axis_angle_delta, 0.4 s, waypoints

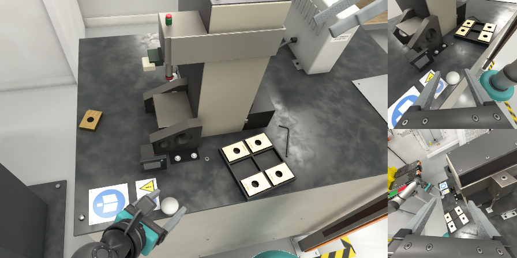R 397 110 370, 3 79 -62, 87 -32 -37, 80. L 252 415 46, 54 -55 -64, -72 -70 0, 60. Camera 55 441 623, 54 -18 -82, -22 -97 7

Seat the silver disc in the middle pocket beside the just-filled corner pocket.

right position: 0.0 0.0 0.0
left position: 0.2 -0.1 -0.5; rotation: 0.43 0.90 -0.01 0.6; gripper: 5.6
